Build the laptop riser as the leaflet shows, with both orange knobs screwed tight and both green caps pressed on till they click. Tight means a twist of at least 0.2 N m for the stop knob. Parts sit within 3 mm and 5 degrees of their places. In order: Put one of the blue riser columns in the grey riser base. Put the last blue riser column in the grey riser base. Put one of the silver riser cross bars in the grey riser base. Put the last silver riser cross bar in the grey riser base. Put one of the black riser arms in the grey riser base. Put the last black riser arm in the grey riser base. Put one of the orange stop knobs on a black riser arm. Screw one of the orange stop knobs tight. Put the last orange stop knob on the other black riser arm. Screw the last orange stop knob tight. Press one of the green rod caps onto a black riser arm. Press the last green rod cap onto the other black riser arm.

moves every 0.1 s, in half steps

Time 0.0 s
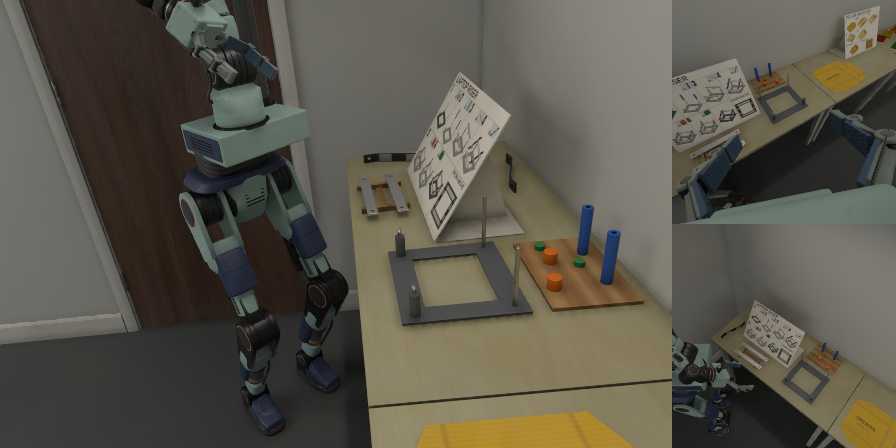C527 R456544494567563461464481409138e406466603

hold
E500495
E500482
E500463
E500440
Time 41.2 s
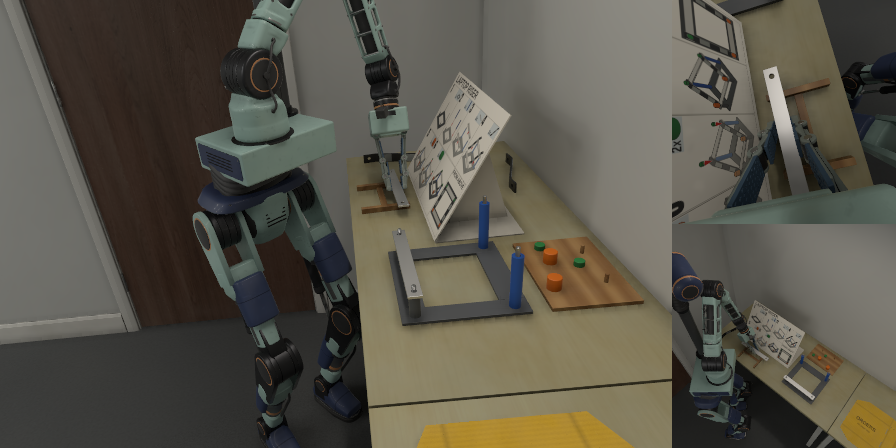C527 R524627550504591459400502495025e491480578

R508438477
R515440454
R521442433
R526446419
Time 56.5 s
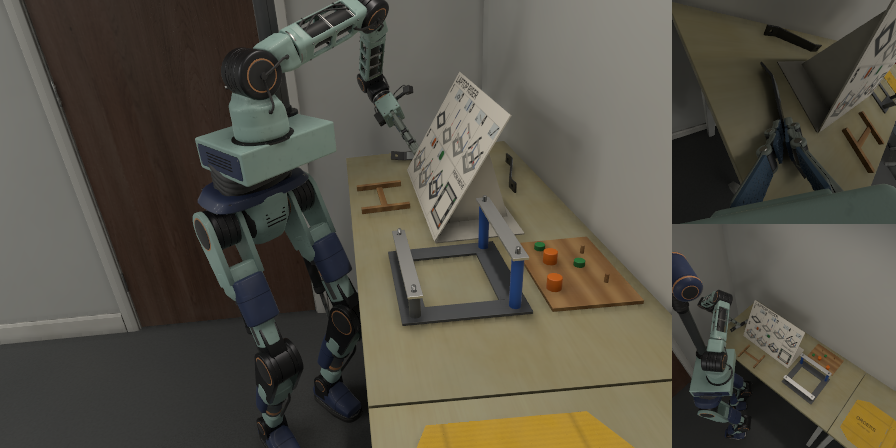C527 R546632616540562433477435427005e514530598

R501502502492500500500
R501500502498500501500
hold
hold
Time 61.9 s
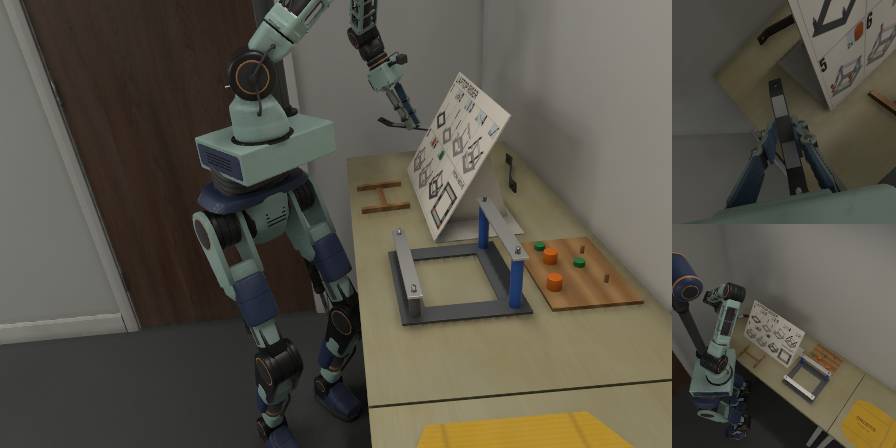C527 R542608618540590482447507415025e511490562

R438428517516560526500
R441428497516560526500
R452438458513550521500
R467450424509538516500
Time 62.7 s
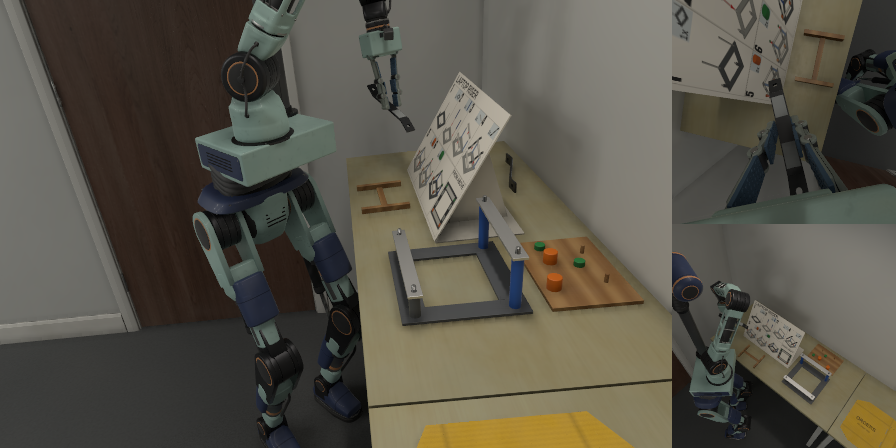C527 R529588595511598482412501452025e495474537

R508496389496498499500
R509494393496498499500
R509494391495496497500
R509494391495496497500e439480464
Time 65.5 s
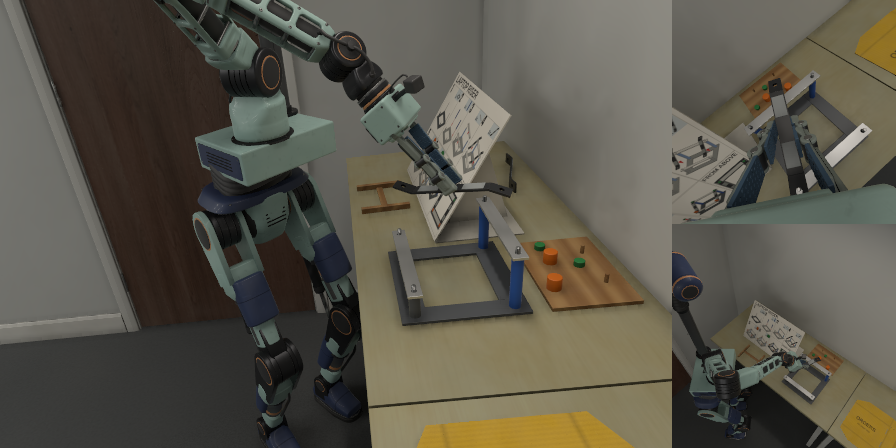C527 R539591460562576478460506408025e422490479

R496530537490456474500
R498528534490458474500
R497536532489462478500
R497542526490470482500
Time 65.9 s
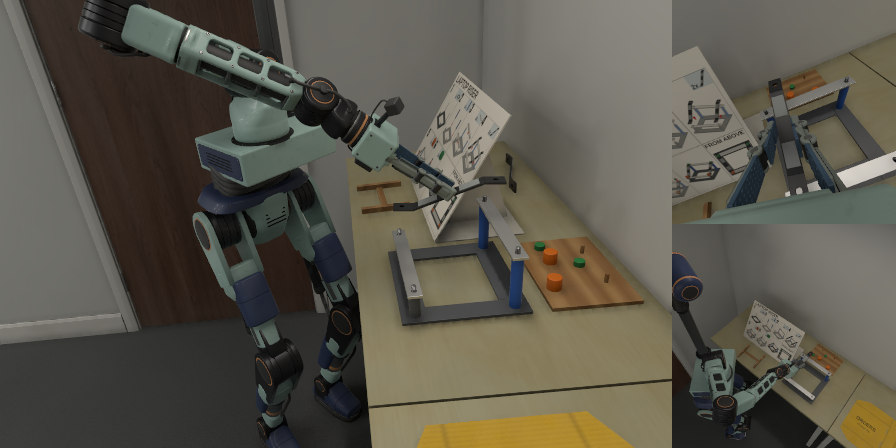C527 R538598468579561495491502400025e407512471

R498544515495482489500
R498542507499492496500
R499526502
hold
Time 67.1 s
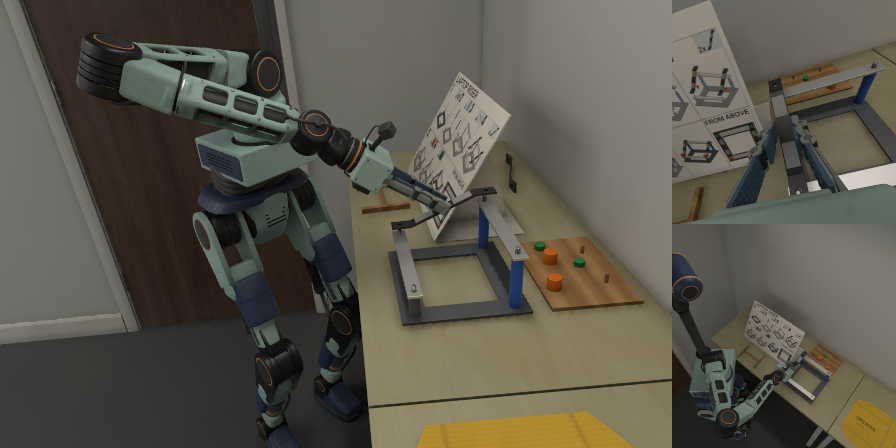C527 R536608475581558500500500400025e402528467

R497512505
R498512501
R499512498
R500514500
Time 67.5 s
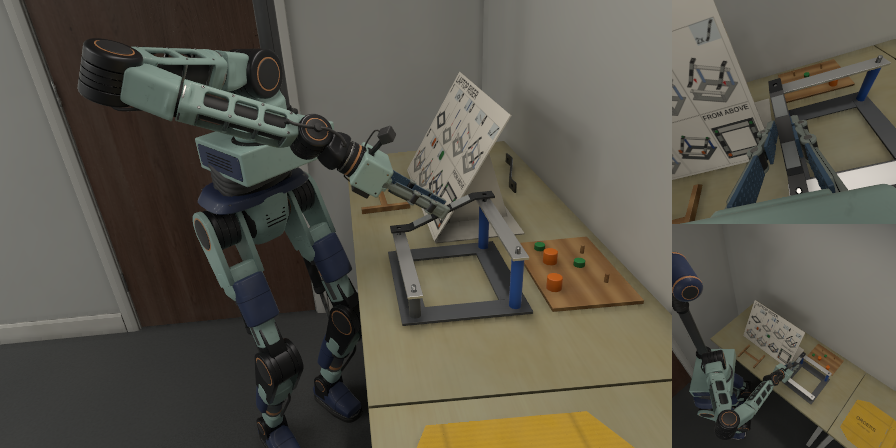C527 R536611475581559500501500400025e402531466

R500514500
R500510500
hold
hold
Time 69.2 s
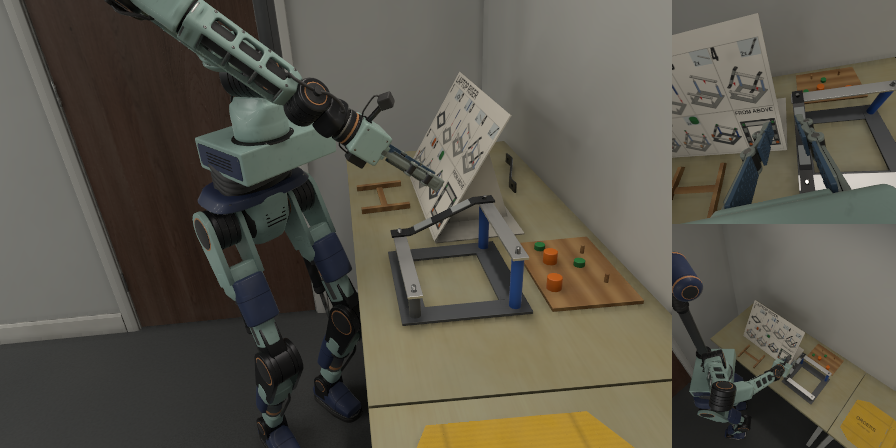C527 R534596483575565513520497402040e418491480

R516448545493464512500
R517440555492456515500
R519434563493452517500
R524434564493452517500
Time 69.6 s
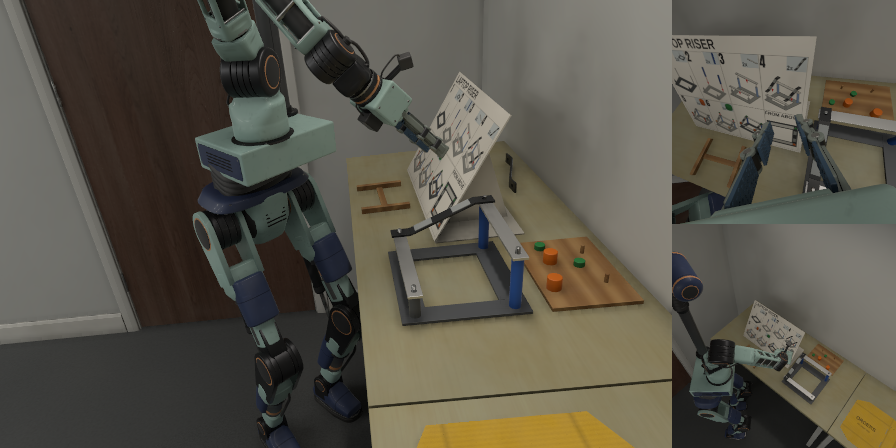C527 R537586493563572528545495411040e441469502

R533434561493452517500
R548432561492454515500
R562434554495460512500
R575438546498466509500e557510487
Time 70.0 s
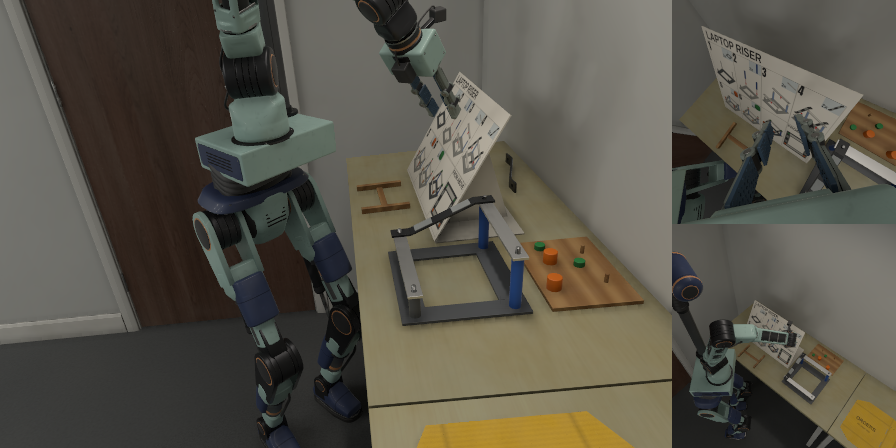C527 R547569507539582542575498434040e453466511

R586448535499474504500e569514487
R597454529501480502500e576518489
R600462528500486500500e579522493
R601472530499488498500e584526500
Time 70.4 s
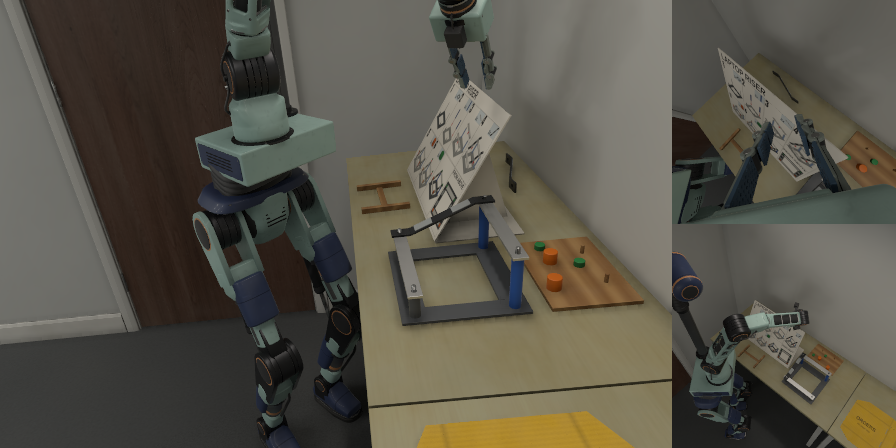C527 R567559513529583547585501447040e469470508

R600486539495486497500e587526511
R593504551489484499500e588526528
R580522563485484500497e582524544
R564542574481482499497e572520559
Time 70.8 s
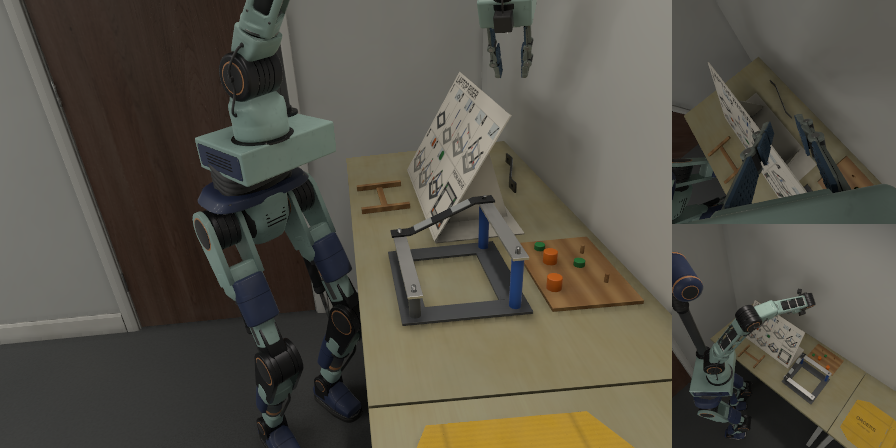C527 R587559523522586545590499457040e489476513

R545556580477482501500e561514571
R531566581475484501500e551512579
R523572581475484501500e545514585
R520572580475484501500e542518590
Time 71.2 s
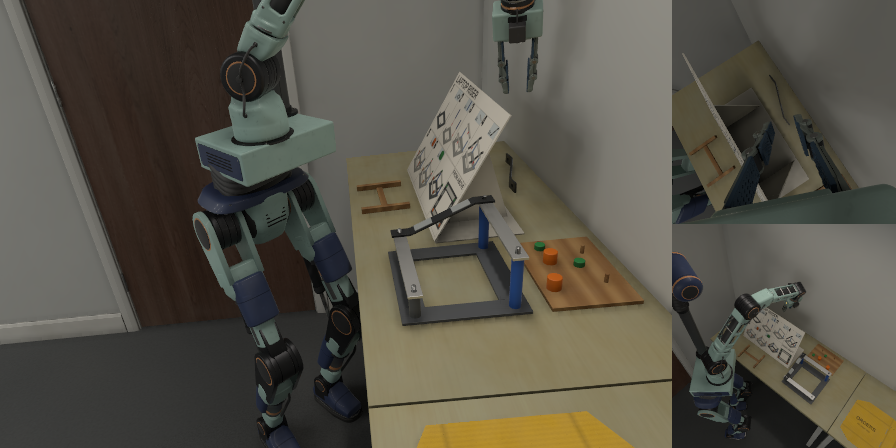C527 R594571538516593534595495469037e501480530

R518572580475482501500e541526594
R518572578475482501497e538532599
R517574576476484503500e538542603
R515574571478486503500e533548603
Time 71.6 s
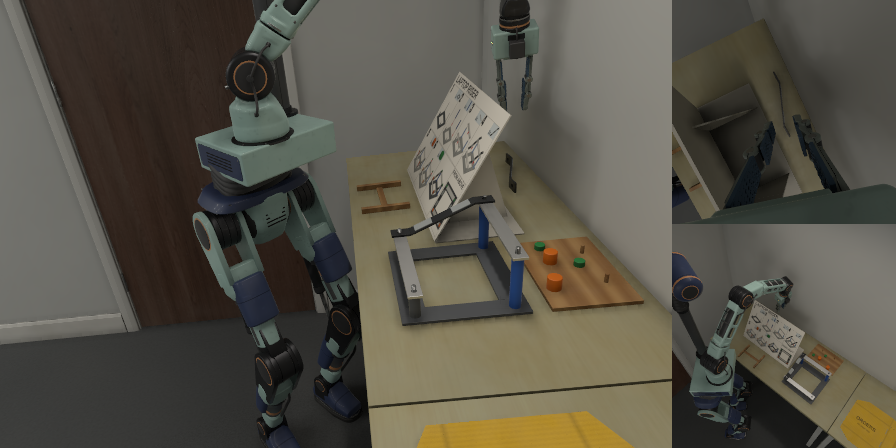C527 R599588557510598517599493484034e510487550

R514576559482488501500e529552594
R509572537487492500500e522548571
R506566519494496500500e516542552
R502556508498498499500e513532536
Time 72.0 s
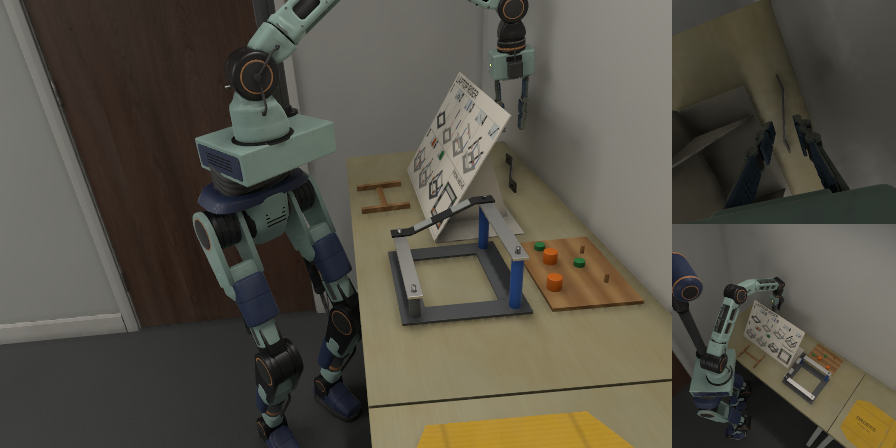C527 R601604566507599507599493492034e516498567

R501538502e507520523
R500518500
hold
hold
hold
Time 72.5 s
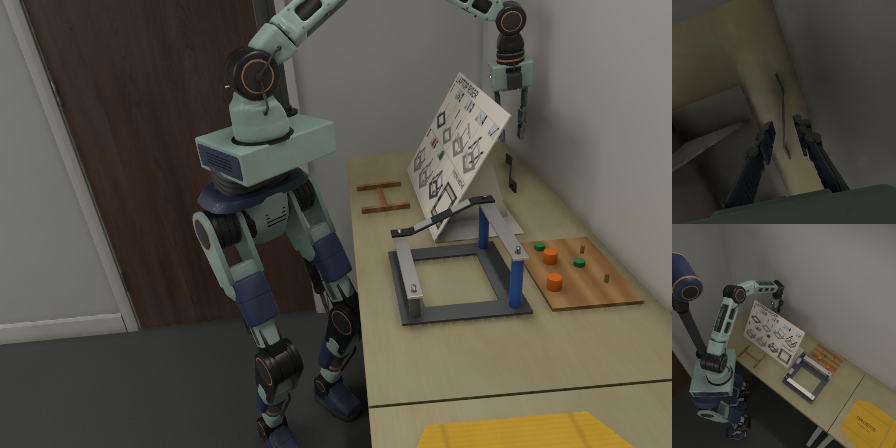C527 R601609567508599507599493492034e517501570

hold
R499524498e505512509
R497548497e512526517
R497566497
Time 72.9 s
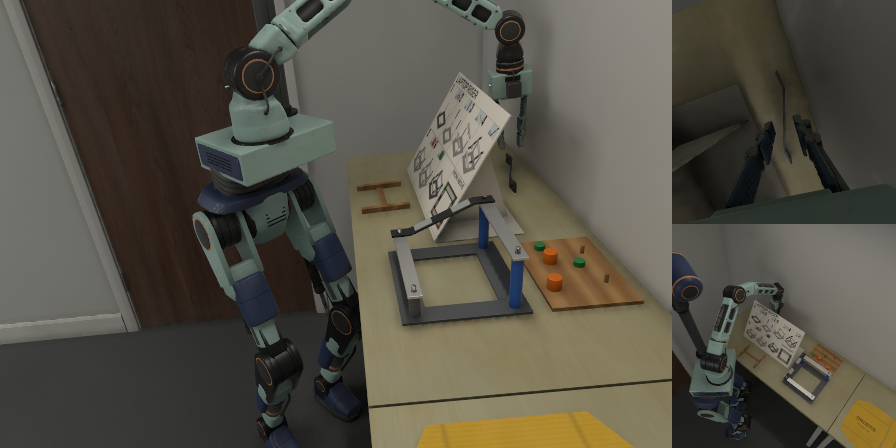C527 R601616566508599507599493492034e518503571

R499566496
R499560496
R499552498
R499542498
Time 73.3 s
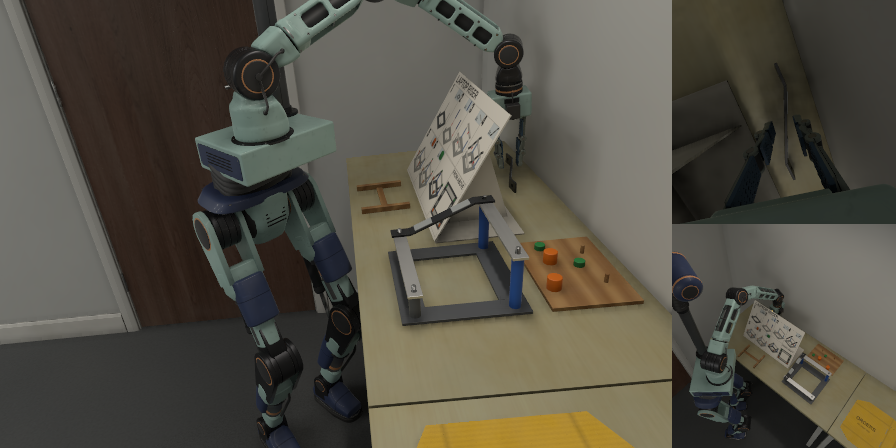C527 R600628566508599507599493492034e522510572

R499534498
R500518500
hold
hold
R500500500500500500466
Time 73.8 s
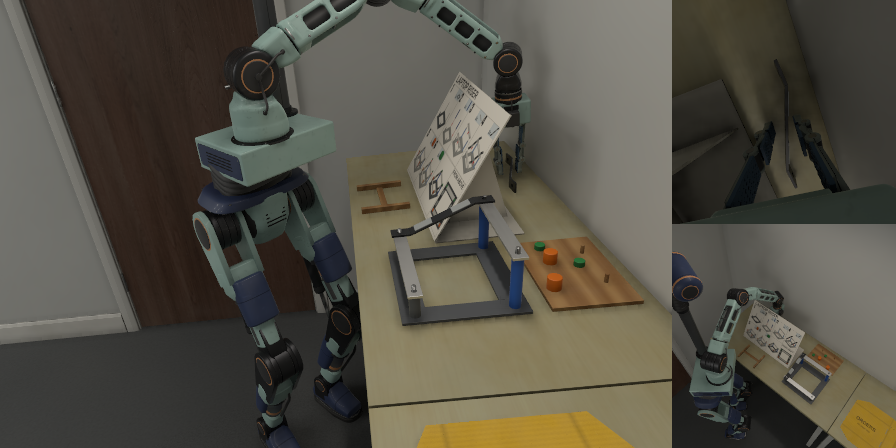C527 R600632566508599507599493492034e523512572

hold
hold
hold
hold
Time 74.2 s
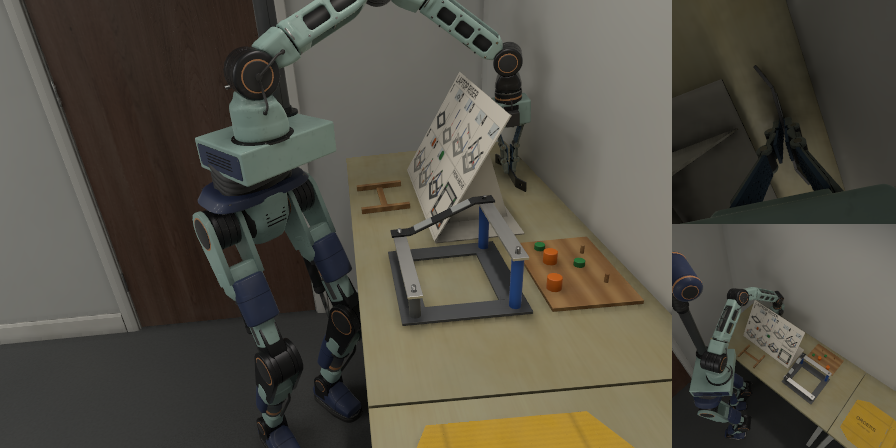C527 R600632566508599507599493492004e523513572

hold
hold
hold
R499476498
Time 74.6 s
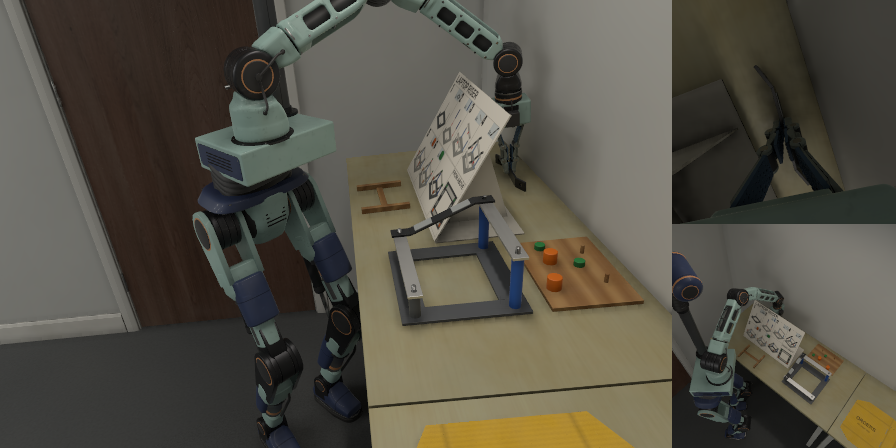C527 R600632566508599507599493492003e523513572

R499454496
R499440482
R497444461501498502500
R496450432
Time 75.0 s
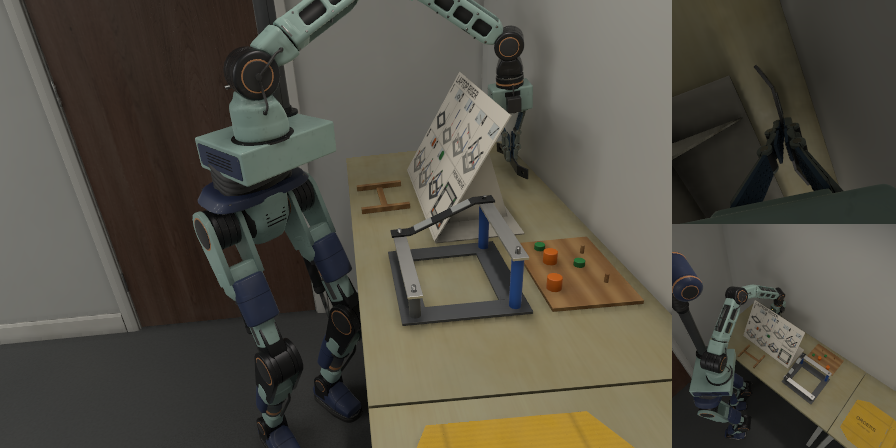C527 R600621562508599507599493493003e520506569

R495456409501496504500
R495458401
R496456397501498502500
R494456397499496504500
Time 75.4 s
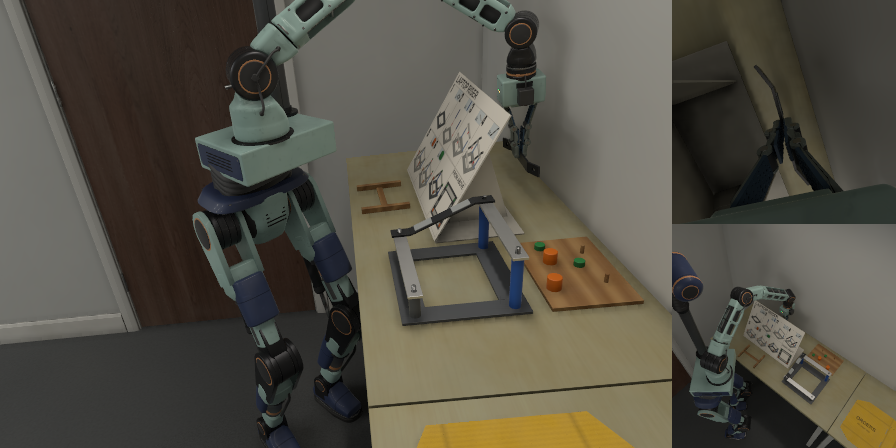C527 R599611541506599508600494495003e520501558

R494458399
R494460399501498502500e506500458
R494458397501498502500e507506462
R493458400e508504456
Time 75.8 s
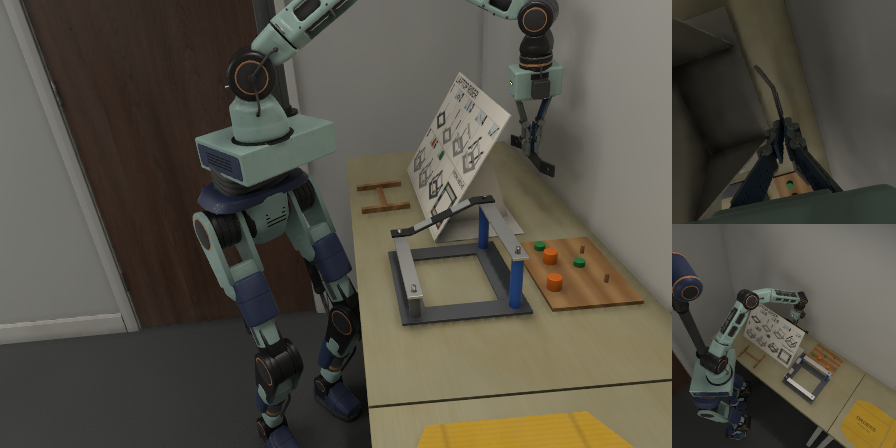C527 R597602519504600509600497497003e521500549

R490460399501502502500
R486462398502508501500
R482464399502516501500
R475464399504524499500
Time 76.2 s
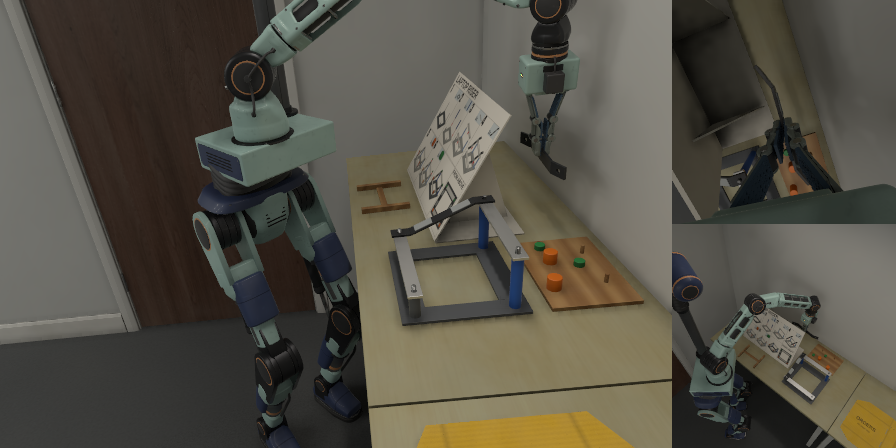C527 R594594497503599510600498491003e521500537

R471466398503530497500
R465470398505538496500
R459474400505546496500
R454476403506554494500
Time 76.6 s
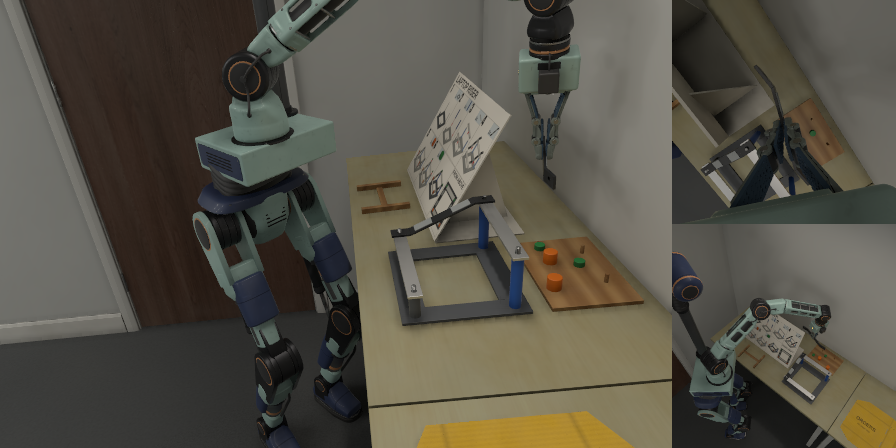C527 R586587475508599512593497464003e518498526

R450478404506560494500
R446482406506564494500
R442486405506570494500
R440490407504570493500
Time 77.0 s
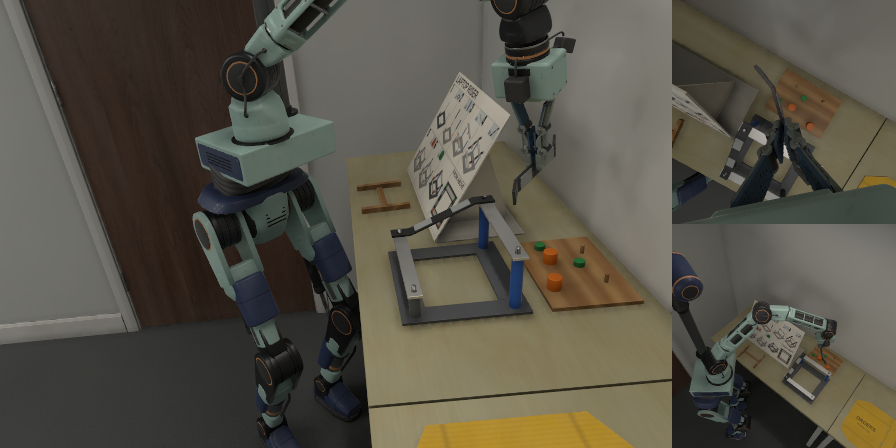C527 R575583455519597511565495424003e513494518

R440498407500566494500
R440508405494564495500
R440516407489560497500
R444526411483554499500e508508506
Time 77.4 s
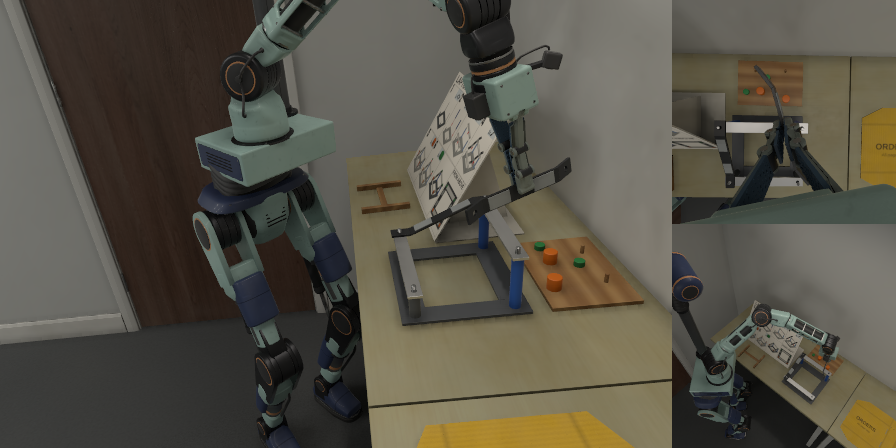C527 R562585435526597497523491403003e510493514

R446536412477548501500e517516509
R450546417471538502500e523522514
R452552425466530506500
R459556433465524509500
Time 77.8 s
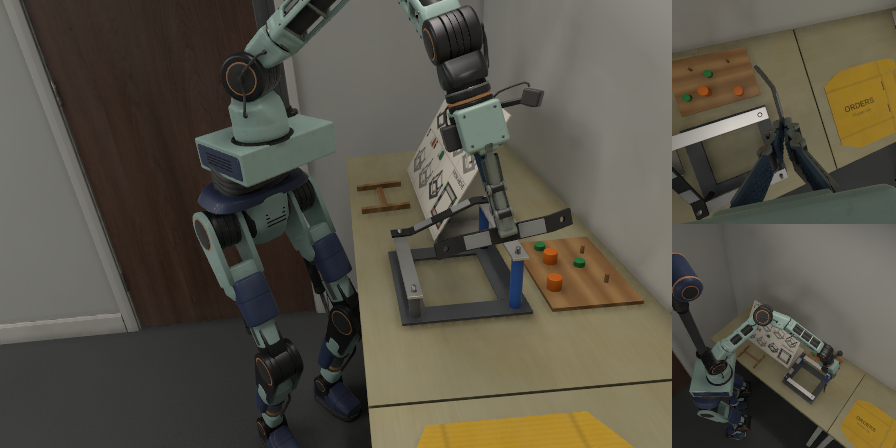C527 R550594417521594472493472404003e514497516

R465558440466518510500
R465560442464516513500
R464560442464516513500
R466562443464514513500
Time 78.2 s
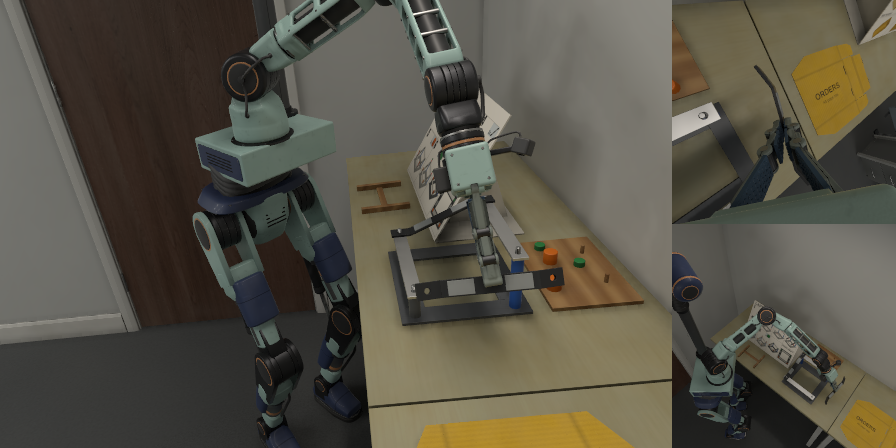C527 R542607403508585447484449416003e522509518

R467560445466514512500
R475562458473512508500
R485564471479506506500
R493558485489502505500
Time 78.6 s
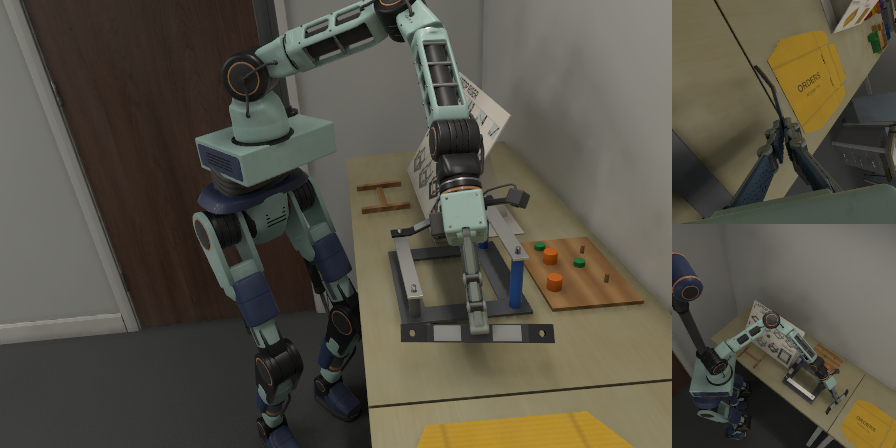C527 R536620394497573431480432429003e530526519

R499548496495500504500
R502528499498500501500
hold
hold
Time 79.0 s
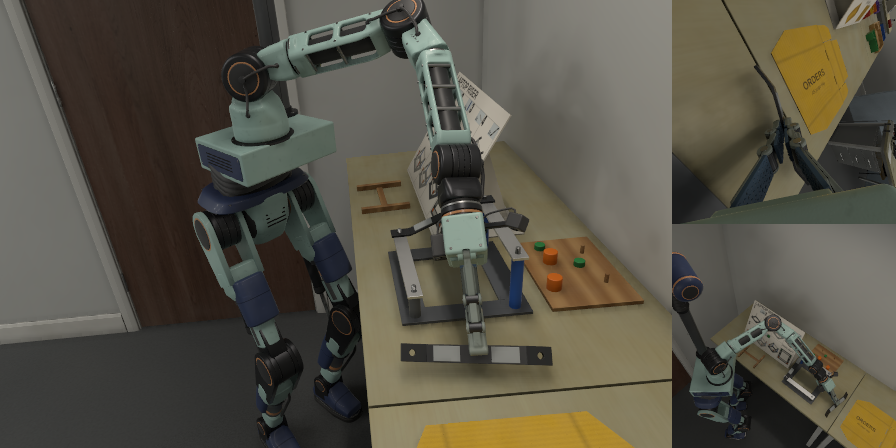C527 R536627393496571430481430431003e531533518

hold
R499512502502500499500
R497524503
R497530503
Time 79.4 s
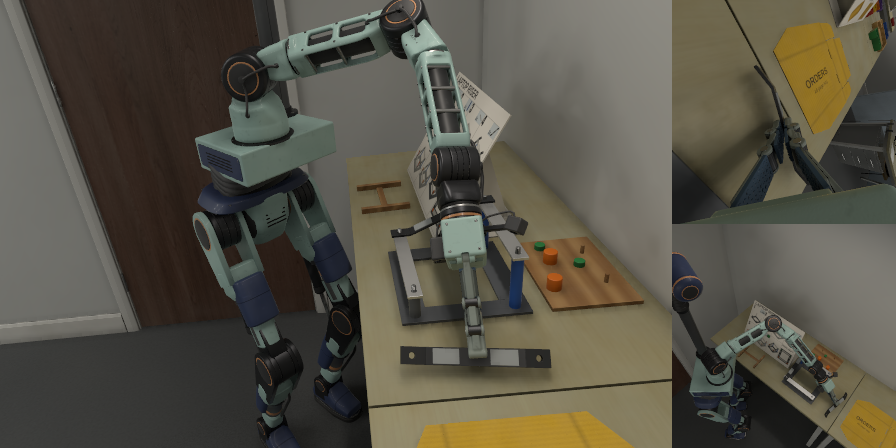C527 R536629393496572430481431430003e531533517

R499526504502500499500
R499514502
hold
hold
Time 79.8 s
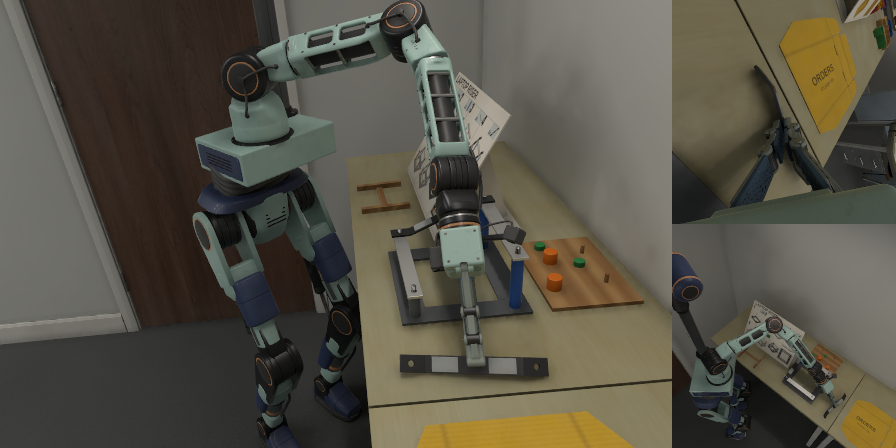C527 R535632394496572431480432430003e531534516

hold
R500502500501500502510
R500502500501500502508
R501500502500500500500
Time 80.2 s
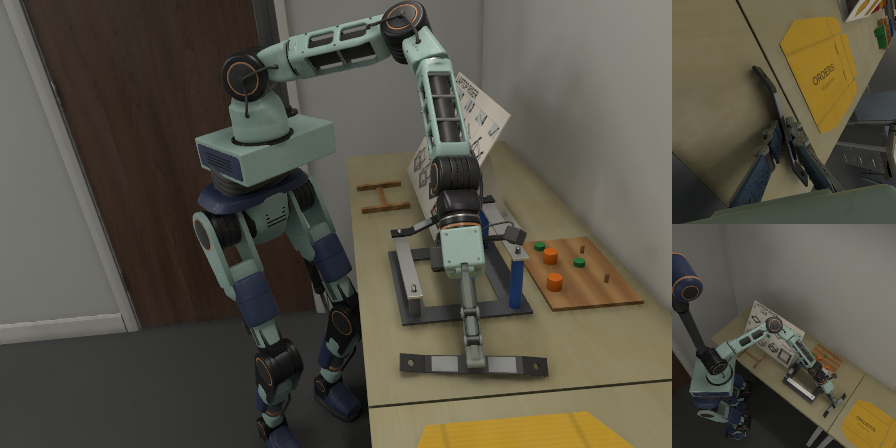C527 R535633394496572431481432429014e531535516

R500498500
R502498508
R504498522
R504496528501500498500
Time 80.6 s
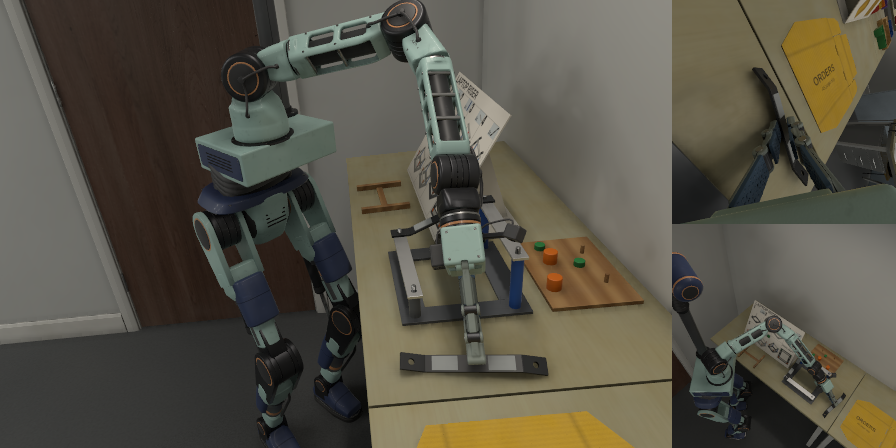C527 R536632396496572431481432430014e531534518

R501496525505498496500
R497498511510496491506
R494500502518494484500
R492496494523492480511
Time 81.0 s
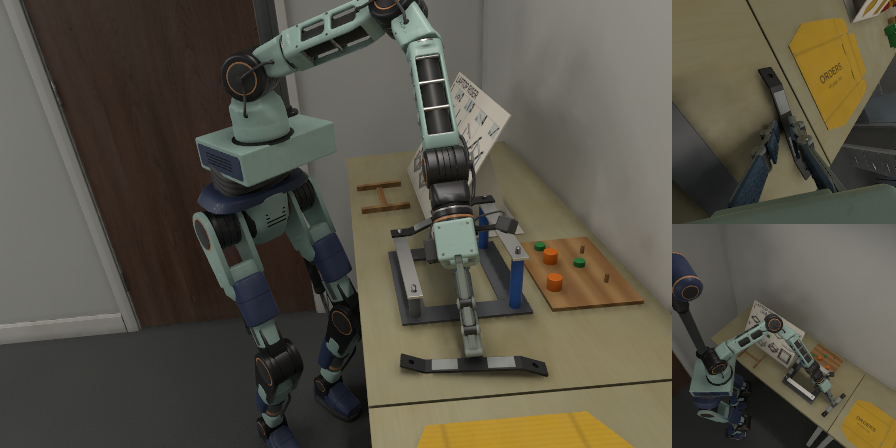C527 R536632399501576435479436426018e524520509

R495492491527488477500
R497492490528486475506
R497488489527486473500
R497490490527488473506
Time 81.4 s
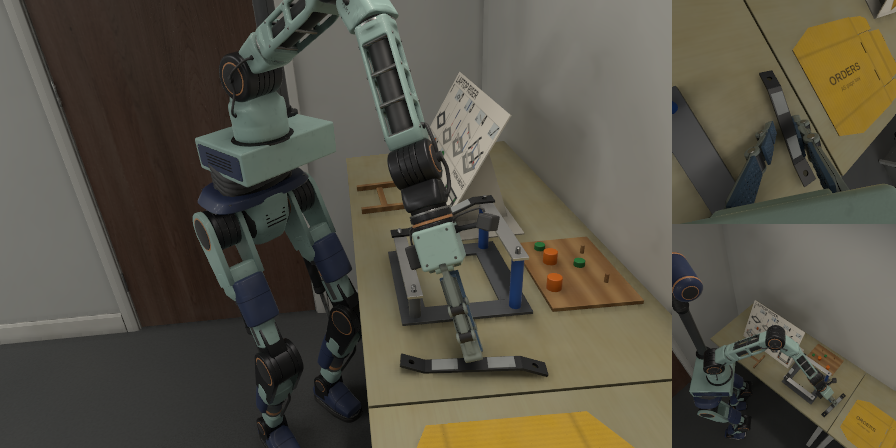C527 R534630397522585452476457413031e500505486

R497490489529488472500
R495492489529486472506
R493492490527486473500
R493494492527488473505
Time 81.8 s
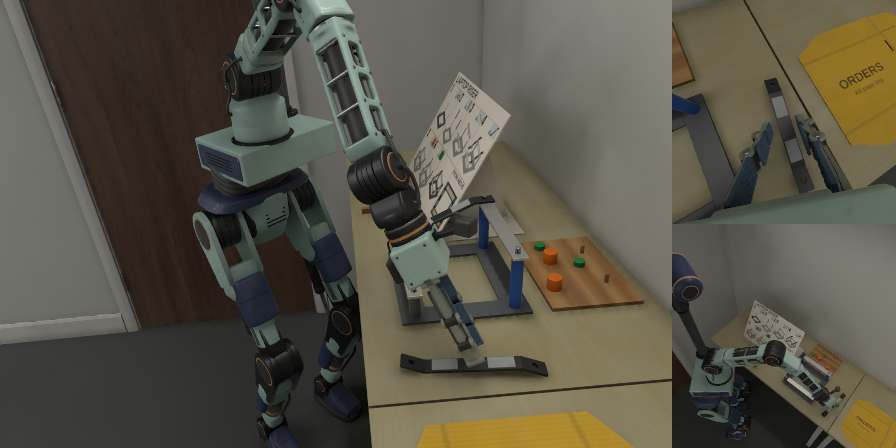C527 R533628395542587473478480404042e484506474

R496494493525488473500
R495494491521490479500
R496496495516494485503
R498498499512496490500
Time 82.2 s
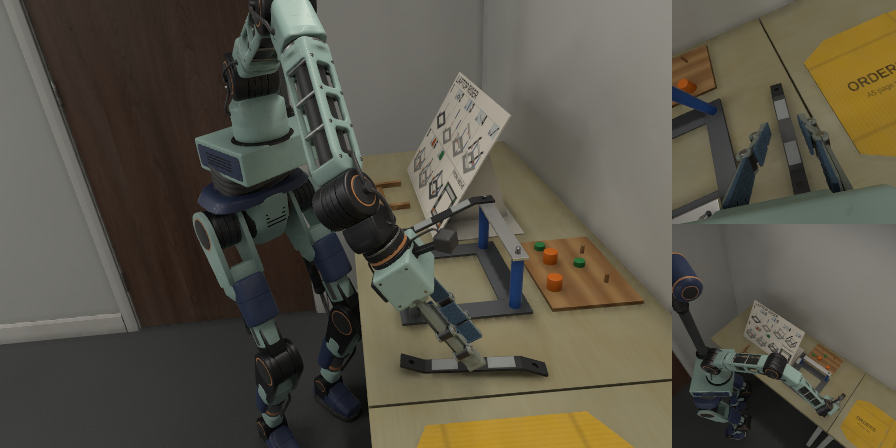C527 R532627394556582489483499401050e476513466

R499500498505498494500
hold
R500500500
hold
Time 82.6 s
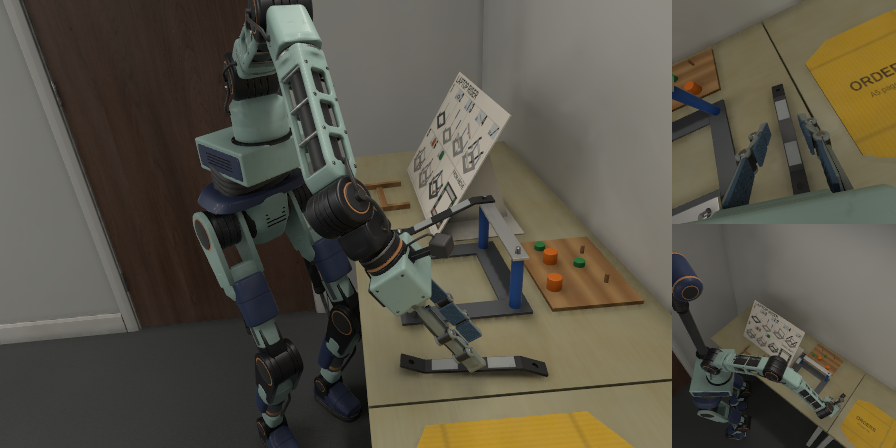C527 R532627393558581492484501401050e475514465

R500506500498500501487
R501520498
R501528498499498502500
R500526500
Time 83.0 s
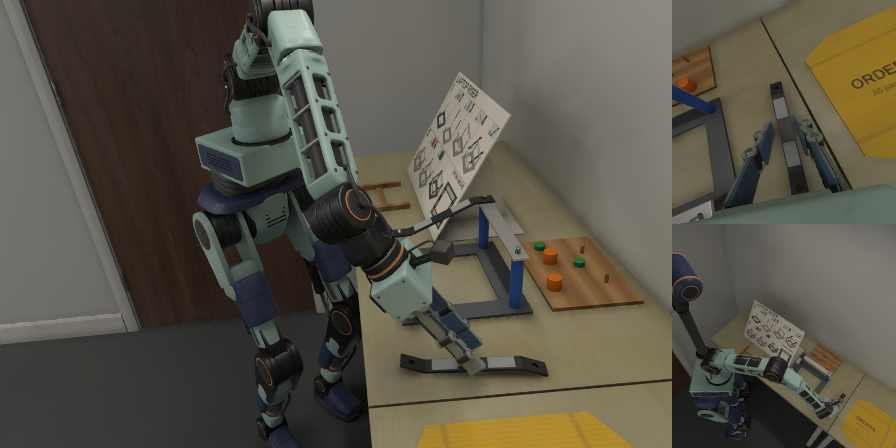C527 R532630393558581491484500401037e476516464

R501520502
hold
hold
R500500500500500500463
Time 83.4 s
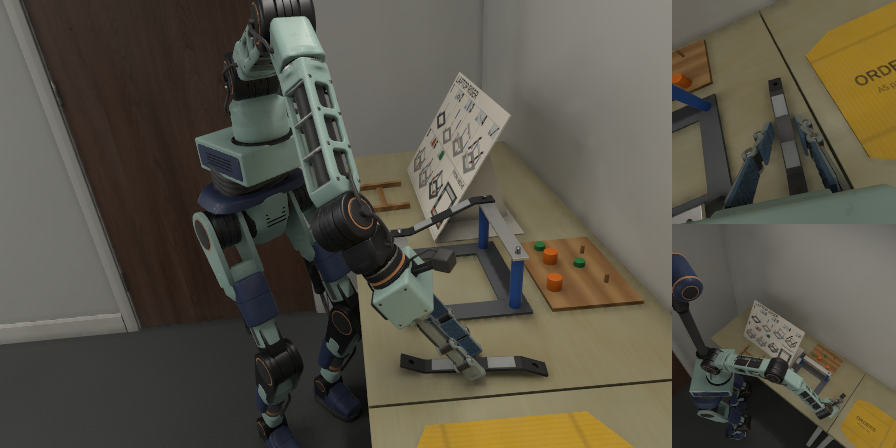C527 R532633393557581491485500401037e476518464

hold
hold
hold
hold
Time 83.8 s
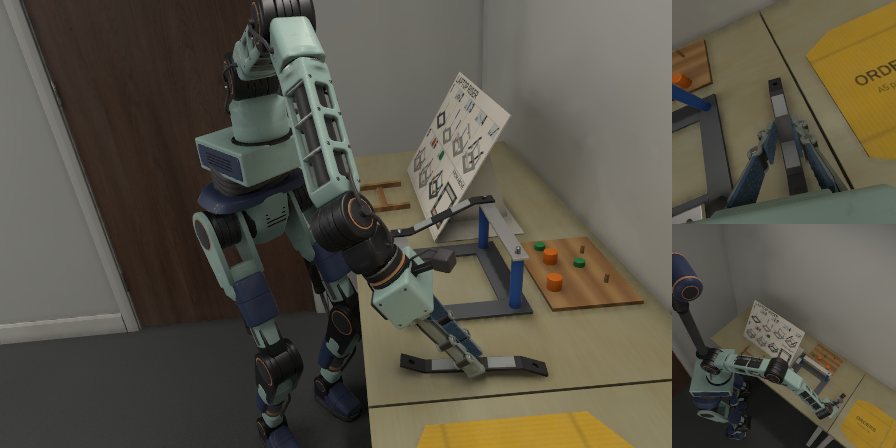C527 R532633393557581491485500401025e476518464

hold
hold
hold
R500476500
R499452502
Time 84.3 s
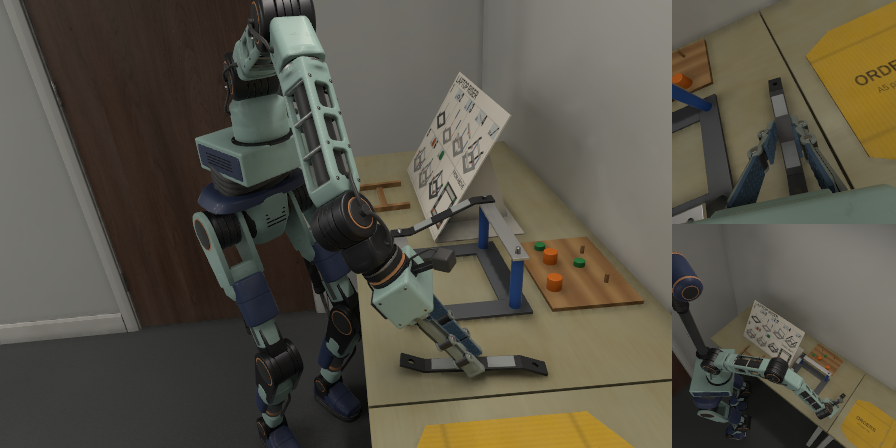C527 R532632393557581491485500401025e476517464

R500436508499498498500e488454516
R501434518500496494500
R504432534500494487500
R506432555498490480500
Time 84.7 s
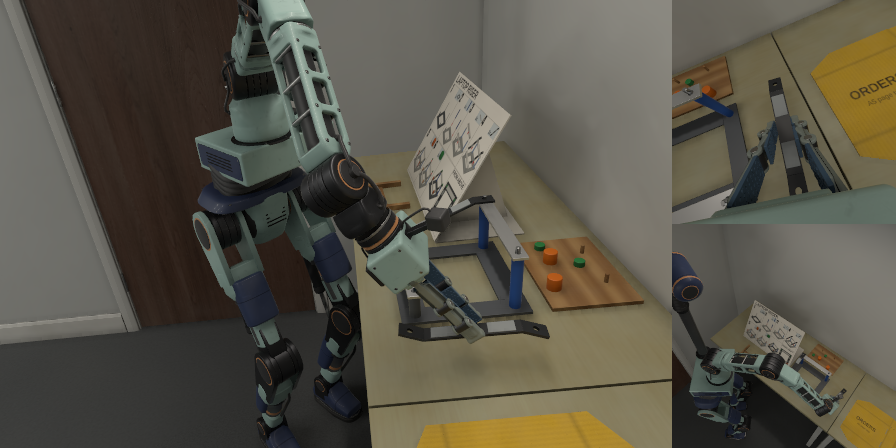C527 R533619396560580492486500401025e472506468

R508436573496486474500
R510440583498484471500
R510454581500484471500
R509474570500486473500
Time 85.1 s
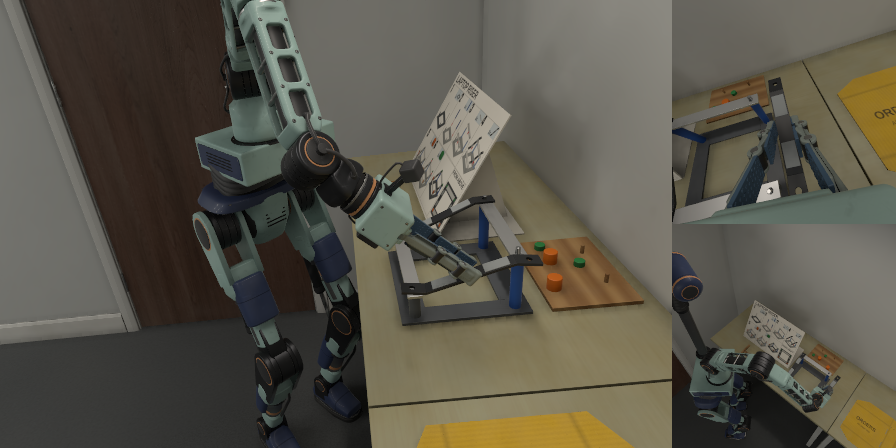C527 R535605414576565497497499400025e461495472

R505504544501490481500
R503526518
R502524506
R501510502
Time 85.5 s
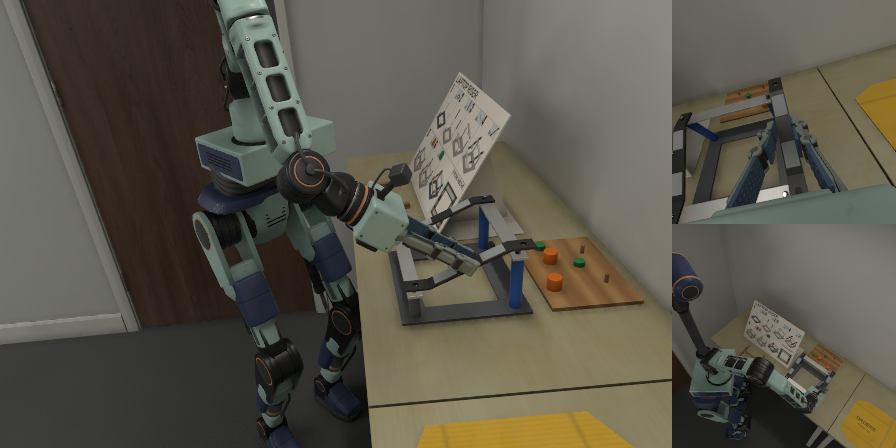C527 R536608420581558500501499400025e457498470

hold
hold
R500504513
R499506525
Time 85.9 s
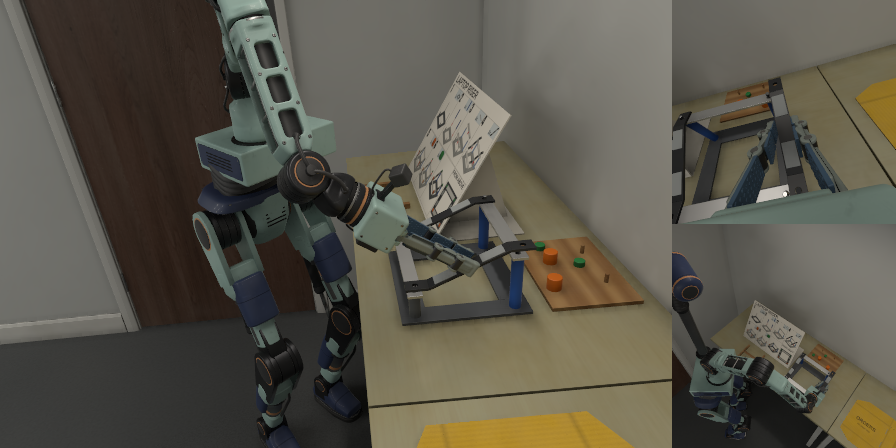C527 R536608421581558500501499400025e457498470

R500508529
R501508523501500502500
R500508513
R501510504
